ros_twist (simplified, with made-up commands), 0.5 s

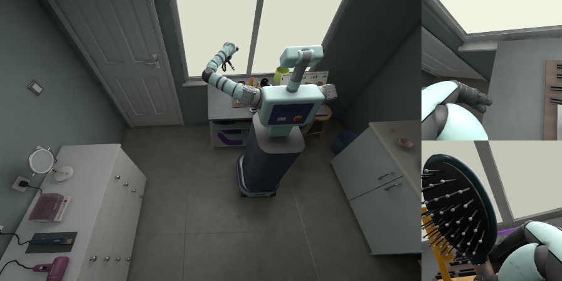R 518 -11 906, 16 90 -40, 99 -17 2, 8, tips 12 28 104, 17 49 106, 4 50 105. L 504 309 1133, -19 -41 -89, -60 -68 43, 81, tips 13 9 104, 17 -88 105, 3 -88 105. Base. Camera -789 454 1996, 57 2 -82, -2 -100 -4

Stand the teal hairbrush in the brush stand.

right_twist: {linear: {x: 0.000, y: -0.002, z: -0.012}, angular: {x: 0.02, y: 0.00, z: 0.00}}
right_gripper: {position: 0.000}
right_thumb: {thumb_x: 0.000, thumb_y: -0.010, thumb_z: 0.004}
right_index: {index_x: 0.000, index_y: 0.004, index_z: 0.002}
right_middle: {middle_x: -0.001, middle_y: 0.004, middle_z: 0.000}
left_twist: {linear: {x: 0.000, y: 0.000, z: 0.000}, angular: {x: 0.00, y: 0.00, z: 0.00}}
left_gripper: {position: 0.081}
left_thumb: {thumb_x: 0.000, thumb_y: 0.000, thumb_z: 0.000}
left_index: {index_x: 0.000, index_y: 0.000, index_z: 0.000}
left_middle: {middle_x: 0.000, middle_y: 0.000, middle_z: 0.000}
cmd_vel: {linear: {x: 0.000, y: 0.000}, angular: {z: 0.000}}
